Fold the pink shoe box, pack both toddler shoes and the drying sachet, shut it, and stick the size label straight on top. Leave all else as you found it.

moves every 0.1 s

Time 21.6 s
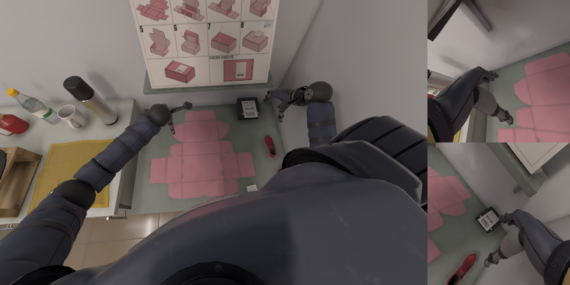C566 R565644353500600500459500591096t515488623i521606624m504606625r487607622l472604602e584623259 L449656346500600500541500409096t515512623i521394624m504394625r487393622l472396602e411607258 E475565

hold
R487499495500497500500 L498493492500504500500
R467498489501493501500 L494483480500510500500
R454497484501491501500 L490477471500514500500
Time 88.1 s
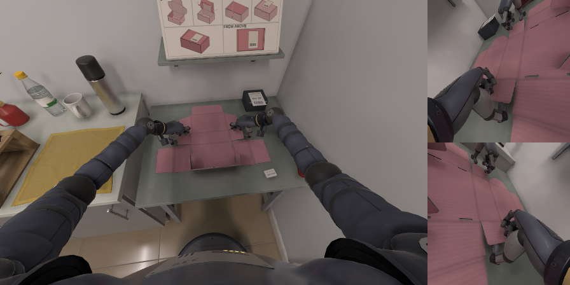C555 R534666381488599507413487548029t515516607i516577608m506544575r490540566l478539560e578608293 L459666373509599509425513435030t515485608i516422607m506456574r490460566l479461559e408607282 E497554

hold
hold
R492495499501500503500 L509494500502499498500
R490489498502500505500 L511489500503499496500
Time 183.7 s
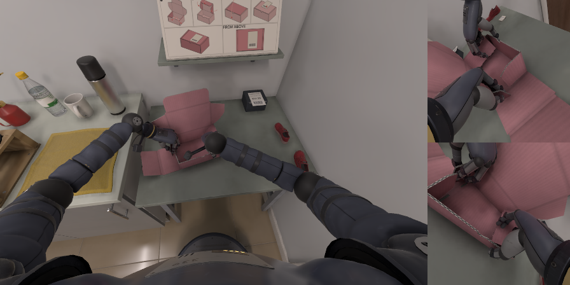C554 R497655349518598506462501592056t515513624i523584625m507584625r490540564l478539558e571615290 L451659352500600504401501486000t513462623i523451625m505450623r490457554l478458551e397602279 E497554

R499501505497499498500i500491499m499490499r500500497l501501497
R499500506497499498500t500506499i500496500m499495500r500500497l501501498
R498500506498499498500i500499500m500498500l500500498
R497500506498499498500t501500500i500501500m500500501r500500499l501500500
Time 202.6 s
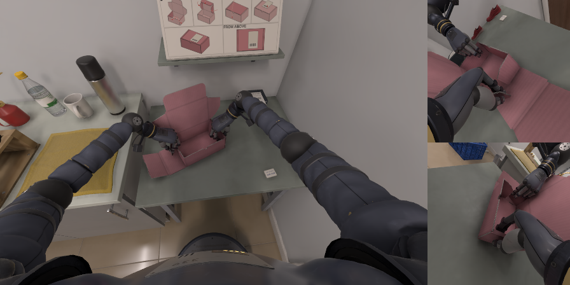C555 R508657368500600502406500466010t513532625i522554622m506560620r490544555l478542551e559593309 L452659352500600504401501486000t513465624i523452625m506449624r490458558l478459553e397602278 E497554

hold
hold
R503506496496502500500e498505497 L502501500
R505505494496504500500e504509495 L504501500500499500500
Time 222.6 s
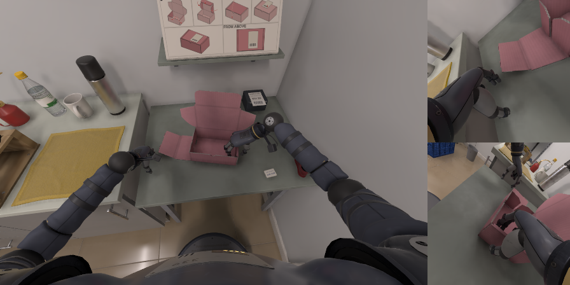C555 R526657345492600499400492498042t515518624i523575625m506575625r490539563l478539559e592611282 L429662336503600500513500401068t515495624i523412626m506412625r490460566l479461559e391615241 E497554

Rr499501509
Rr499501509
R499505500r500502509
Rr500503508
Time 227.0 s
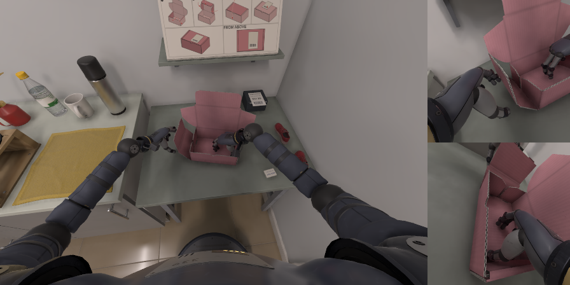C554 R512665353499600499414499551063t515505624i524585625m506582624r490540560l479540554e583617281 L456654359547587515479528406068t515495624i523411625m506412625r490460566l479461559e398616256 E497554

Rt500505501m500503501r500501502 L511494502510514506500
Rl501499502 L509494502509515505500i501501500
Rt500504501i500500501r500500502l501499502 L508495503508515505500i501502500
Rr500500502l501499502 L507496503507515504500
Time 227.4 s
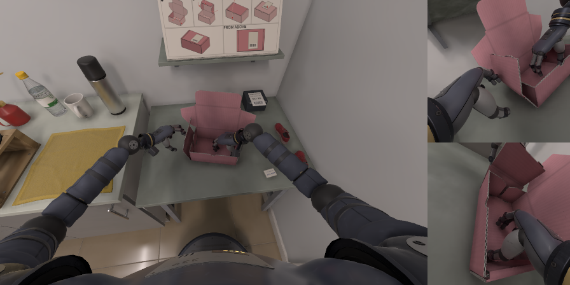C554 R512665353499600499414500551063t515505624i524585625m506582624r490541562l479539556e583617281 L460650359543588518454539420068t515495624i524413625m506412625r490460566l479461559e395613260 E497554

Rr500500502l500500502 L504498503504509503500
Rt500504500 L502500503502503501500
Rt500505500i500499500m500502501 L500502503500501500500
Rr500500499l500500499 Li501499500
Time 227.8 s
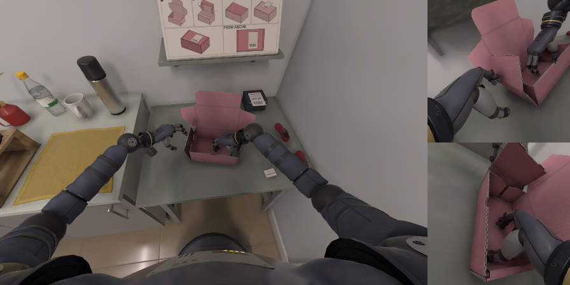C554 R512665353498600499414499551063t515505624i524585626m506582625r490541564l479539558e583617281 L461650359543588519449541424067t515495624i524413625m506412625r490460566l479461559e395612261 E497554

hold
L501502503i501498500
Rt500504501
Rr500500501l501500501 Li500498500
Rm500503501 L502503503
hold
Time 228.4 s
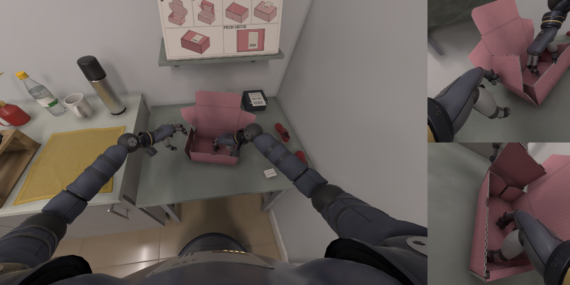C554 R513665353499600499414499551063t515505624i524585625m506582625r490541564l479539557e583617281 L461650359543588519449541424068t515495624i524413625m506412625r490460566l479461559e395612261 E497554

Rt500503500l500500501
Rr500500501 Li500498500
hold
Ri499500500 L503501504501503501500
L507498504504510502500
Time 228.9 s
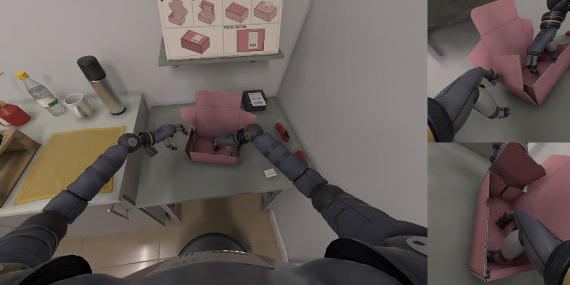C554 R512665353498600499414499551063t515505624i524585625m506582624r490541565l479539558e583617281 L461650359543588519448541425068t515495624i524412625m506412625r490460566l479461559e396613262 E497554

L511495504506515503500
L513494504507516504500
L514493504507515504500
L517490503507515504500
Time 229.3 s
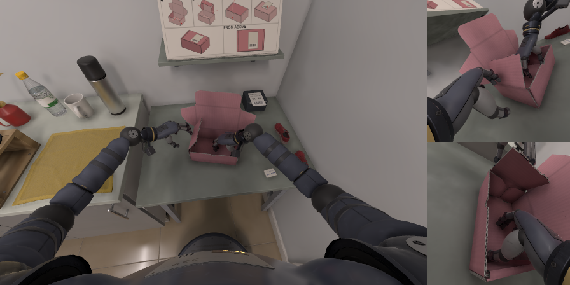C554 R512665353499600499414499551064t515505624i524585625m506582624r490541565l479539558e583617281 L467646359542589518430545444068t515495624i524411625m506412625r490460566l479461559e398612267 E497554

L520492503506515504500
L521497503504515503500
L520504503503513502500
L517511502502509501500
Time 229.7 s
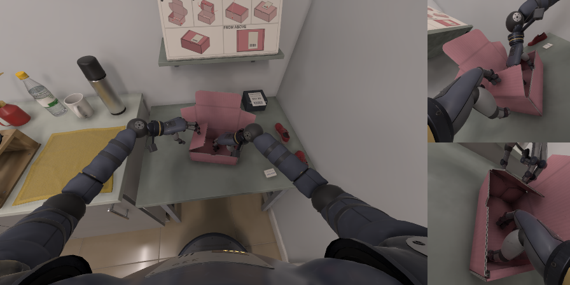C554 R512665353499600499414499551064t515505624i524585625m506582624r490541565l479539558e583617281 L475644359542589517418545465068t515495624i524411625m506412625r490460566l479461559e404611274 E497554

L514516501501506501500
L512517501500505501500
L509516503499505505500i500501501
L508513503497506510500i500501500
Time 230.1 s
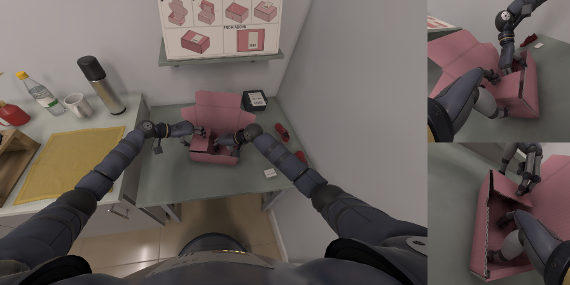C554 R512665353499600499414499551064t515505624i524585625m506582624r490541565l479539558e583617281 L480650359541590514414543473069t515495624i524411626m506411625r490460566l479461559e409612277 E497554

L507509504496506514500m501501501
L506507504495506516500
L505507504496507515500
L504507503499509514500
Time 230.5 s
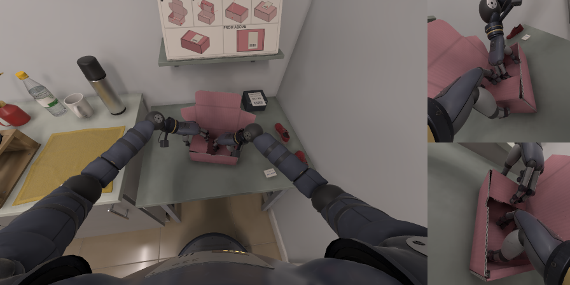C554 R512665353499600499414499551064t515505624i524585625m506582624r490541565l479539558e583617281 L482653358521598506404522480068t515495624i524412625m507411626r490460566l479461559e412607285 E497554

L504507501502511514500
L504507501503511513500m500501500
L503506501502508510500
L501504502500504505500
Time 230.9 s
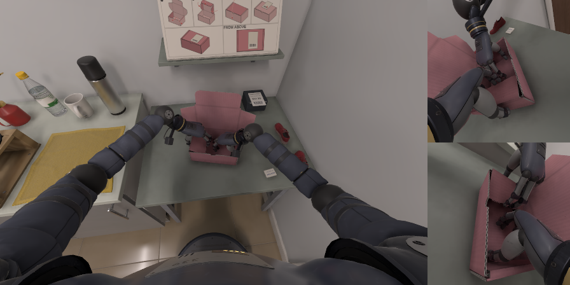C554 R512665353499600499414499551064t515505624i524585625m506582624r490541565l479539558e583617281 L483655358504600508400504495068t515495624i524412625m507412626r490460566l479461559e415603291 E497554

Lm500501500
hold
hold
hold
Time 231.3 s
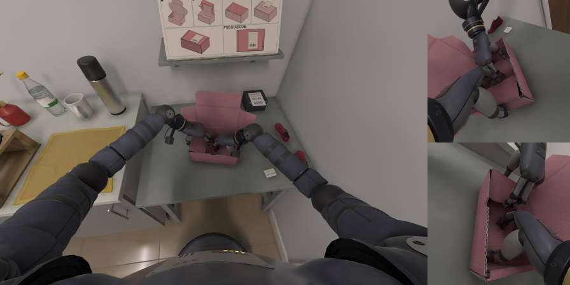C554 R512665353499600499414499551064t515505624i524585625m506582624r490541565l479539558e583617281 L483655358503600507400503496068t515495624i524412625m506412625r490460566l479461559e416603291 E497554

L501503503t500494500i500505500
L502503503
Lt500499500i500505500
L502502503t500492500m500504499
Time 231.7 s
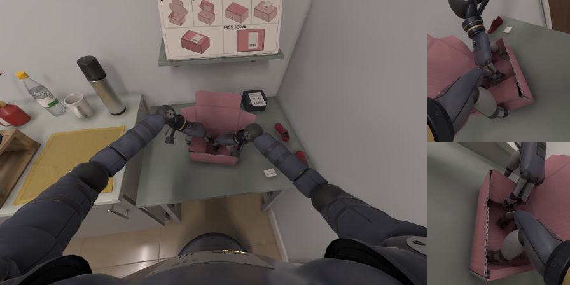C554 R512665353499600499414499551064t515505624i524585625m506582624r490541565l479539558e583617281 L483655358503600507400503496065t515494624i524415625m506412625r490460566l479461559e416603291 E497554

L501502503t501477498i499509499m500511498r500500497l500500498
L500502503499501500500t503463494i499516499m499516497l501500497
L500502503t503460491i499516498m499516497r500500497
Lt503460490i499516498m499520495r500500497l501499497
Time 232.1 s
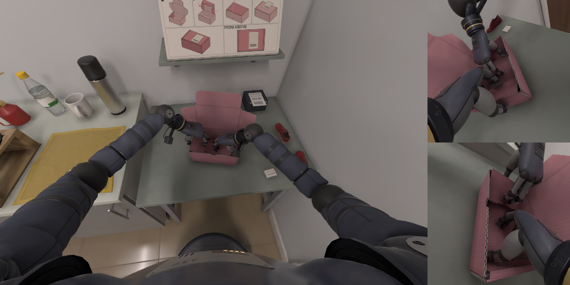C554 R513665353499600499414499551064t515504624i523585625m506582624r490541565l479539558e584617281 L481655358502600507400502497038t515482624i523430624m506428622r490460563l479461557e416603291 E497554

L505500502499501499500t503461488i499514497m500513497r500500497
L507500502t504462487i499511498m500509499r500500497l500500498
L508500502t505463487i499509498m500507500r500500497l500500498
L508499502500501500500i500505499l500500498
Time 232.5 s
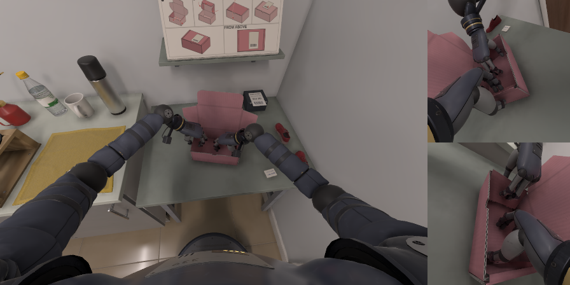C554 R513665353499600500414499551065t514502624i522582625m506582624r490541565l479539558e584617280 L480656358502600506400502497019t514473623i522440622m506437622r490460559l479460554e416603291 E497554

L507499502499502500500m500505499r500499498l500499498
L507499502r500499498l500499498
L507499501t505469487m500506498
L506500501r499499499l500499499
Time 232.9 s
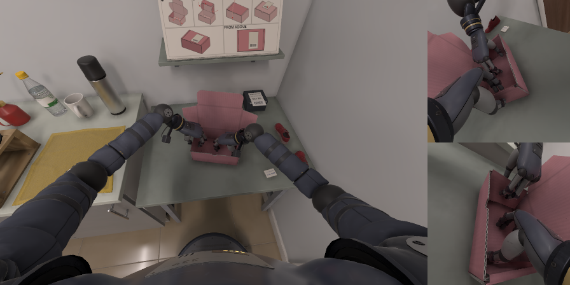C554 R513665353499600499414499551065t514502624i522582625m506582624r490541565l479539558e584617280 L480656358501600505400501499018t514471623i523440623m506437623r490459557l478459551e416602292 E497554

L506500501499501499500
L506499501r500498499
L505499502499501500500m500507497
hold
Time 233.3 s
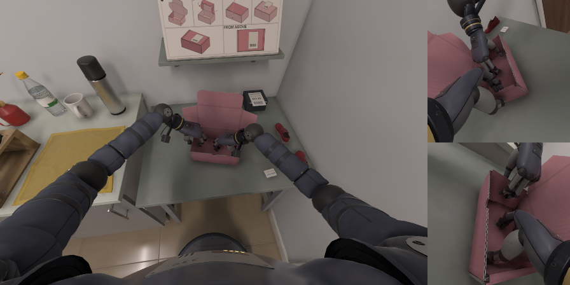C554 R513665353499600499414499551065t514502624i523582625m506582624r490541565l479539558e584617280 L479656358501600505400501500017t515470623i523439623m506436623r490457556l478458551e416602292 E497554

L504499501499501500500t505466486i499511498m499513496
L504499501499502500500
L504500502m500513495
L503500502i498510496m500513494r499500500
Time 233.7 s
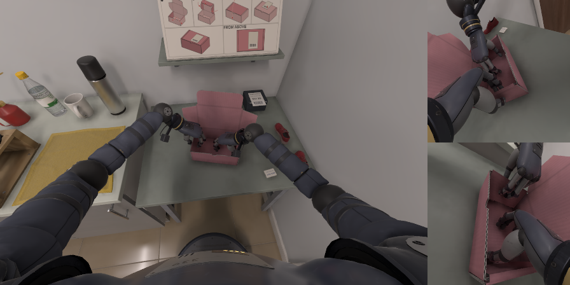C554 R513665353499600499414499551065t514502624i523583625m506582624r490541565l479539558e583617280 L479656358501600504400501501015t515469623i523440624m506438624r490457556l478458551e416602292 E497554

L503500501499501500500t505467485
L502500501
hold
L501500502499501500500
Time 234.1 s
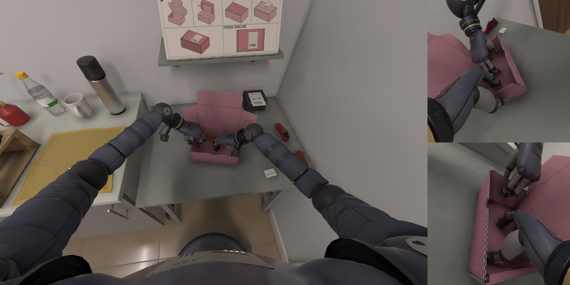C554 R513665353499600499414499551065t514502624i523583625m506582624r490541565l479539558e583617280 L478656358501600504400501502014t515468623i522440624m506438624r490457556l478458551e416601292 E497554

hold
L500500501
L500500501498500501500
L499500502498501501500
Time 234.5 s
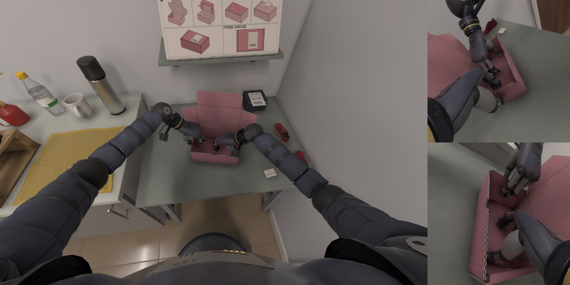C554 R513665353499600499414499551065t514502624i523583625m506582624r490541565l479539558e583617280 L478656358501600502400500503013t515466623i522439624m506437624r490457556l478458551e416601293 E497554

Lt504470486i499512495m499514493
L499499502
L498499502
L498500502499501500500t504472487
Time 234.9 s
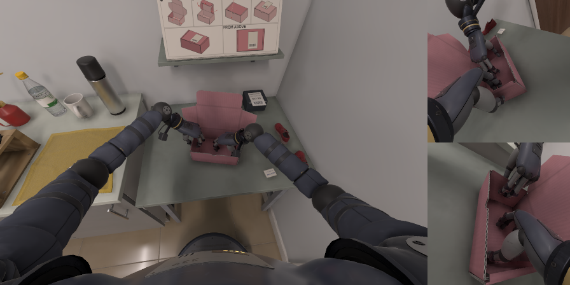C554 R513665353499600499414499551065t514503624i523583625m506582624r490541565l479539558e583617280 L477656357501600502400501504012t515465622i523439624m505437624r490457556l478458551e416601293 E497554

L498500502
L497499502499500501500
L497499502499500501500
L496500503499501501500
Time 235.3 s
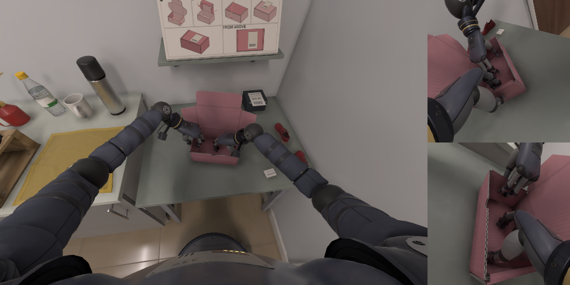C554 R512665353498600499414499551065t514503624i523583625m506583624r490541565l479539558e583617280 L477656357500600501400500506011t515464622i523438624m505437624r490457556l478458551e416601293 E497554

hold
L496499503t503472487i498517494m500518491
L496499503499500501500
L495500504
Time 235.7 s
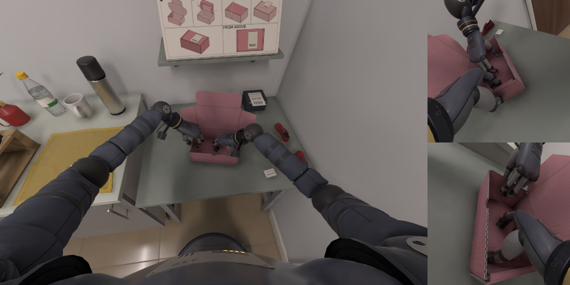C554 R512665353498600499414499551065t514503624i523583625m506583624r490541565l479539558e583617280 L476656357500600500400500506010t515463622i523438625m504437624r490457556l478458551e416600294 E497554

hold
L496499503
Lt502474488m501519491
hold
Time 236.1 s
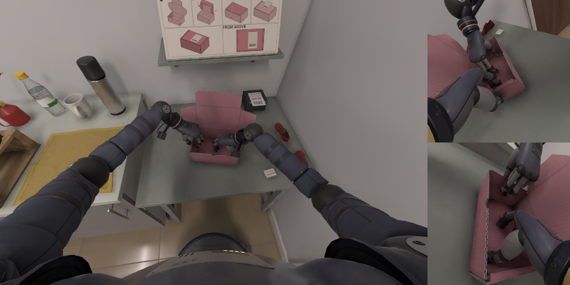C554 R512665352498600499414499551065t514503624i523583625m506583624r490541565l479539558e583617280 L476656357500600500400500506010t515462622i523438625m507437624r490457556l478458551e416600294 E497554

L497500503
L498504502e498498501
L499508501500500500500
L498508502499500496500
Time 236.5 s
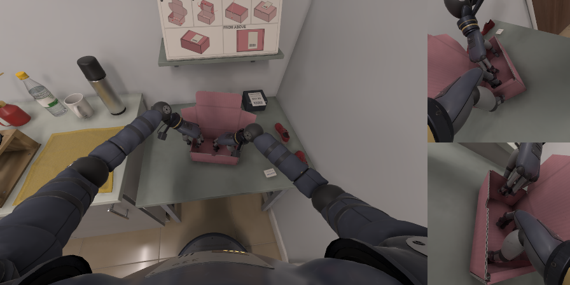C554 R513666353499600499414499551065t514503624i523583625m506583624r490541565l479539558e583617281 L477656358501600501400501506008t516463623i523440625m508439624r490457556l478458551e416600294 E497554

L497507502498500491500
L497507502498500489500
L497507502499500489500
L497508502498500489500
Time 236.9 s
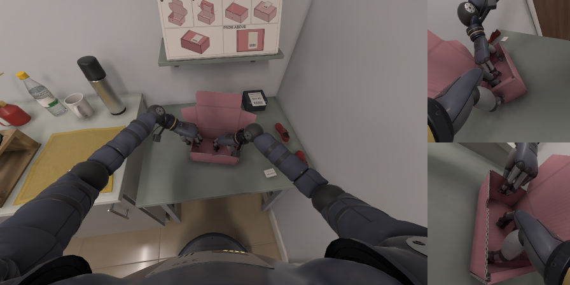C554 R513665353499600499414499551065t514503624i523584625m506583624r490541565l479539558e583617281 L477656358517599500402517507008t516463623i523440624m508439624r489456557l478458551e416602292 E497554

L497508502498499488500
L497508502498499488500
L497509502498500490500i498514495
L499509502498500498500
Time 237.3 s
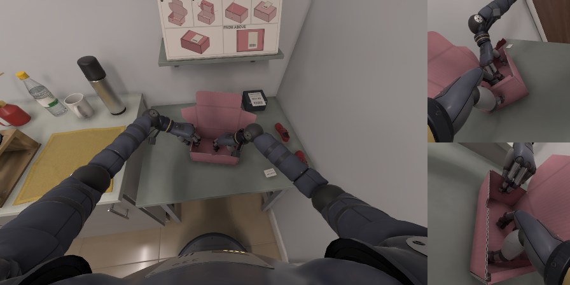C554 R513665353499600500414499551065t514503624i523584625m506583624r490541565l479539558e583617281 L476656358530595500405530507008t515463623i524440625m508439624r489456557l478458551e417605291 E497554

L501509502498499508500
L501509502499499512500
L502509502499499513500
L502509502498500514500
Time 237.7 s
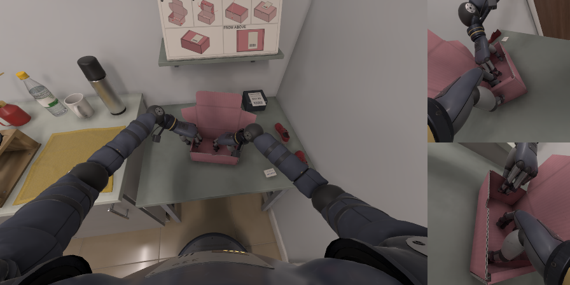C554 R513665353499600500414499551065t514503624i523584625m506583624r490541565l479539558e583617281 L476656358513599501401513506006t515462622i524441625m508440623r489457555l478458551e416603292 E497554

L502509502499500514500
L502509502499500514500
L501509502499500513500
L501509502499500509500
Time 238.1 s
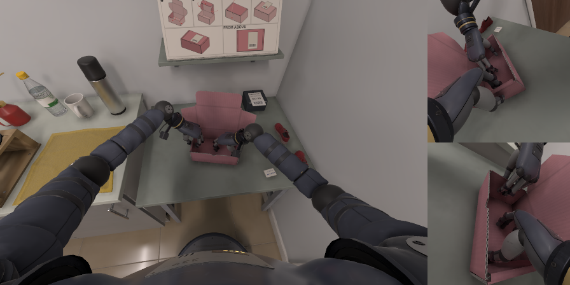C554 R513665353499600500414499551065t514503624i523584625m506583624r490541565l479539558e583617281 L477656358494600501400494506005t515463623i523443624m508442622r489457556l478458551e417600295 E497554

Lt503473487i498510496
hold
hold
L499512502499500500500t502479491i499506498m498510495
L499516502499500499500t502486495i500502499m498507497
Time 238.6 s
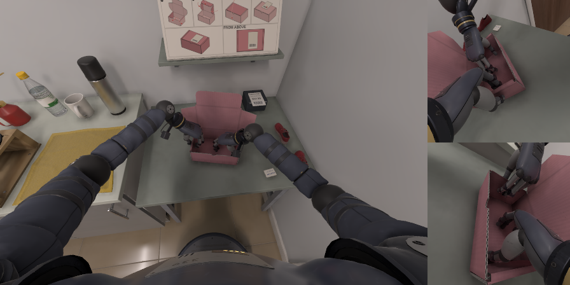C554 R513665353499600500414499551065t514504624i523584625m506583624r490541565l479539558e583617281 L477656358494600501400493506005t515463623i523443624m507442622r489457556l478458551e418599296 E497554

L499519502499500500500t501490497i501500500m498504498
L498521502t501491498i500501500m499499502
L498523502t501493498i499500500m500498502e503503500
L497526502t501493498m500498502
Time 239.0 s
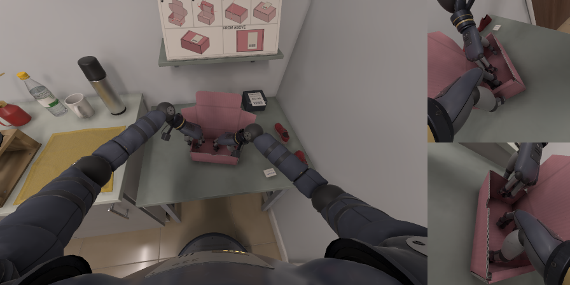C554 R513665354499600500414499551065t513504624i523584625m506584625r490541565l479539558e583617282 L477658359494600503400494506009t515467624i523443624m506442623r490457553l478458551e418600296 E497554

L496528501497499502500t501493498i500499500m500498501
L495529501496499502500t501493498
L494528501t501493498i500499500
Lm500499500r500500505
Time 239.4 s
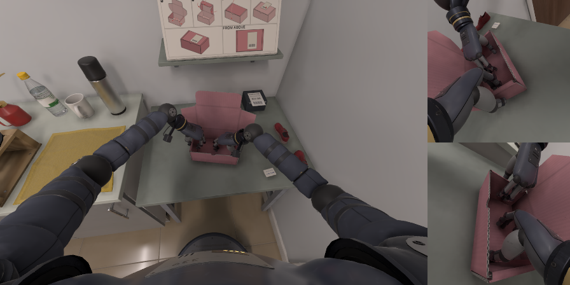C554 R512665354499600500414499551065t513505624i523585625m506585625r490541565l479539558e582618282 L478659359493600505400492506015t515471624i523442624m506440624r490458551l478458551e418600297 E497554

Lt500492498r500500506l501500501
Li500499500
Li501499501r500500507l501501502
hold
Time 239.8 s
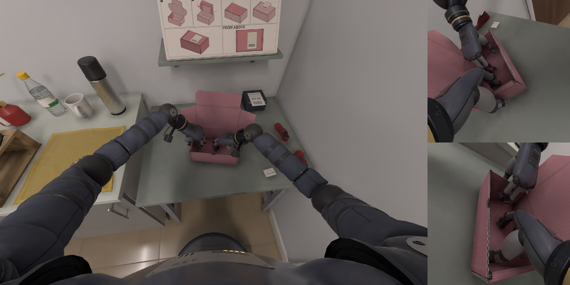C554 R512665354499600500414499551065t513505624i523585625m506585625r490541565l479539558e582618282 L478659359492600505401492506017t515472624i523440625m506439624r490458551l478459552e418600297 E497554

R499504506499500500500 L499504506499500500500
hold
Ri501500500
hold
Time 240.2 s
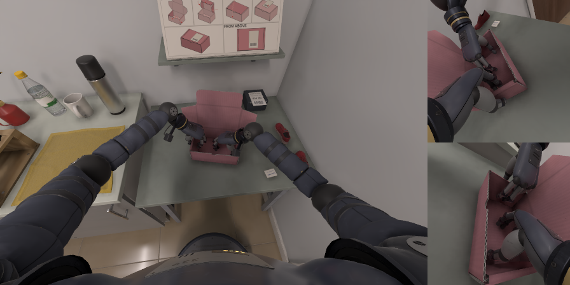C555 R512665353499600500414499551062t515506624i523585625m506583625r490541565l479539558e583617280 L479658359492599507401491507017t516471624i524440625m506439624r490457555l478459553e418599294 E497554

hold
R503512497500499499500 L496518496495499498500
R505518494 L493528493492498498500
R505519494 L491529492492498499500r500501505
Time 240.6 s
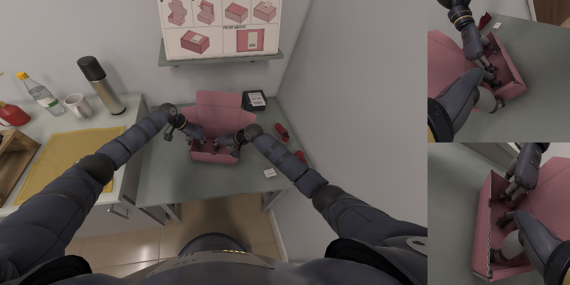C554 R513665353499600501414499551060t514511624i524585625m506586625r490541565l479539558e583618281 L479660360494600503400494506019t514473625i524440625m506439624r490458553l478459553e419600296 E497554

R503520497 L490529493t501490498
hold
hold
hold
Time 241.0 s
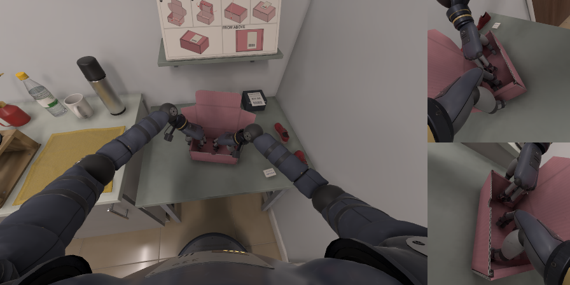C554 R512665353499600501414499551059t514511623i524584625m506586625r490541565l479539558e582617281 L479660359493600503400493507020t513474625i524440625m506439624r490458553l478459553e420600297 E497554

L489519495495498497500t503486497i499502499m500501500l501500501
L488511495495498495500t504475493i498507497m500506498
L488505496495498494500t506464486i498513495m500512495
L490500497496498493500t507461483i498514494m499513494r500501502l500499499
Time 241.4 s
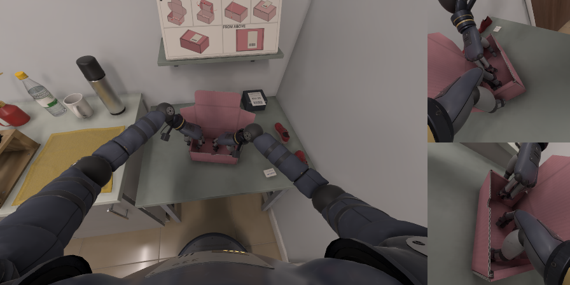C554 R512665353499600501414499551060t513510623i524584625m507586625r490541565l479539558e583617280 L477658357498600501400498507014t513471625i523442624m506442623r490456557l479459554e418600295 E497554

L491500499497498491500t507461482i498514494m499512494r500501501l500499498
R505519497499500499500 L493502501497498488500i498513495r500501500
L494504502497498487500t506463483r500501499
L494505502497498487500m500510495l500500499
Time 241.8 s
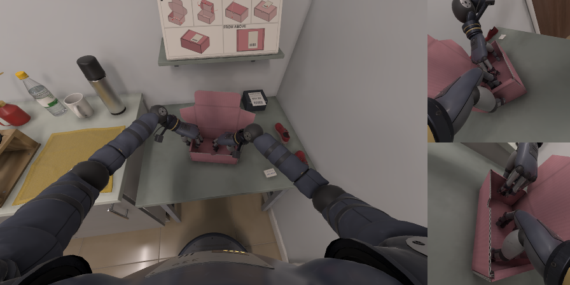C554 R512665353500600501414499550060t513510623i524584625m507586625r490541565l479539558e583617280 L477657357513599500401513507010t513469624i523445624m506444623r490455557l478459552e416602292 E497554

L494506502496498487500
L494506502496498487500
L495507502496498487500
L495508502497498488500m499509495
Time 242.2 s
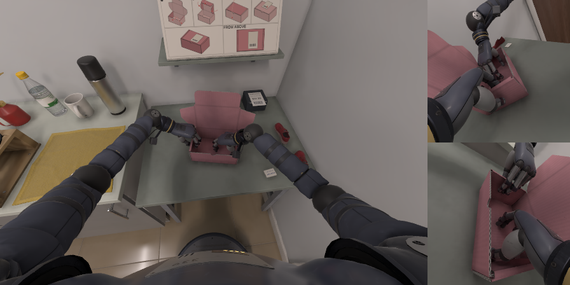C554 R513665353500600501414499550060t513510623i524584625m507586625r490541565l479539558e583617281 L477657357530595499405530507010t513470625i523445624m506444623r490455557l478459551e417605291 E497554

L497508501497498497500t506462482r500501499
L499508501497498507500
L500508501497499512500
L500508501497499513500e498492506
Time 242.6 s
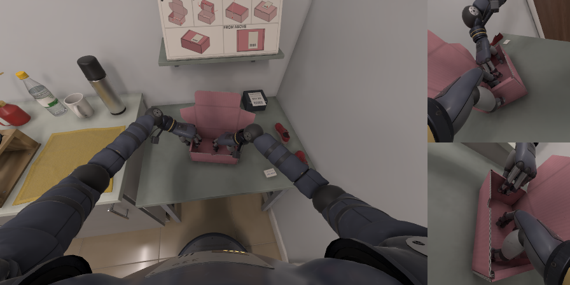C554 R513665353500600501414499550060t513510623i524584625m507586625r490541565l479539558e583617281 L477657357519598500402519506009t513468624i523444624m506443623r490456556l478459551e416604291 E497554

L501509501498499514500t506465483m499511494
L501509501498500514500
L501509501498500514500
L501508501499500514500
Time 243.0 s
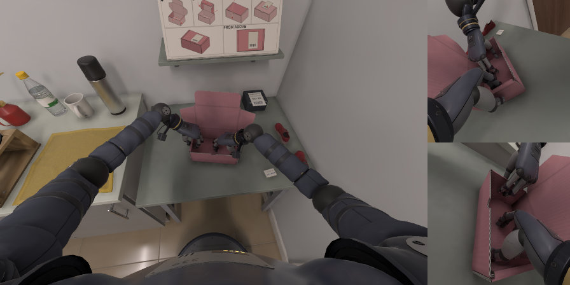C554 R513665353500600501414499550060t513510623i524584625m507586625r490541565l479539558e583617280 L477657357499600500400499505005t513466624i523446623m505445621r490456555l478459551e417600294 E497554

L500508501499500509500
Lt506466484i498511496m500508498
Lm500508497
Lm500509497
Lt505469486i498510495m500507497r500501500
